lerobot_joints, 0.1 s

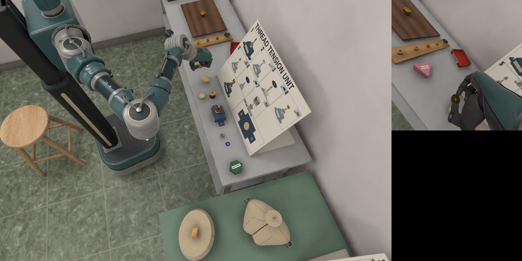R joints 80 74 -85 125 57 -62 51, 492 -225 868, 0 0 -100, 99 13 0, 9, tips 18 30 107, 18 62 108, 7 45 63, -10 43 56, -22 42 51. Torso joints 596. Base. Camera 194 -883 1690, 16 42 -89, 90 -43 -5
{"j1.pos": 79.9, "j2.pos": 73.9, "j3.pos": -84.9, "j4.pos": 124.7, "j5.pos": 57.5, "j6.pos": -62.2, "j7.pos": 50.8, "grip.pos": 9, "thumb_x.pos": 18.0, "thumb_y.pos": 29.9, "thumb_z.pos": 106.8, "index_x.pos": 17.7, "index_y.pos": 62.2, "index_z.pos": 108.3, "middle_x.pos": 6.5, "middle_y.pos": 44.6, "middle_z.pos": 62.5, "ring_x.pos": -10.1, "ring_y.pos": 42.9, "ring_z.pos": 56.0, "little_x.pos": -22.0, "little_y.pos": 41.9, "little_z.pos": 51.0, "t1.pos": 596.1, "forward.pos": 0.0, "left.pos": 0.0, "turn_left.pos": 0.0}

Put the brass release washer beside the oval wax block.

{"j1.pos": 75.5, "j2.pos": 72.0, "j3.pos": -87.3, "j4.pos": 124.0, "j5.pos": 50.1, "j6.pos": -58.5, "j7.pos": 55.5, "grip.pos": 0, "thumb_x.pos": 17.9, "thumb_y.pos": 34.7, "thumb_z.pos": 103.8, "index_x.pos": 18.8, "index_y.pos": 55.3, "index_z.pos": 105.1, "middle_x.pos": 6.5, "middle_y.pos": 44.6, "middle_z.pos": 62.4, "ring_x.pos": -10.2, "ring_y.pos": 43.2, "ring_z.pos": 55.8, "little_x.pos": -21.6, "little_y.pos": 41.9, "little_z.pos": 51.2, "t1.pos": 595.7, "forward.pos": 0.2, "left.pos": 0.0, "turn_left.pos": 0.0}
